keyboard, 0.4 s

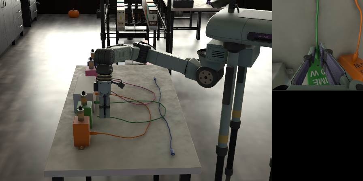R -132 741 1446, -1 98 -22, 5 -22 -97, 11. Base. Camera 793, 0 40 92, 100 0 0

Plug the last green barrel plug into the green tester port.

> a4 f1 x11
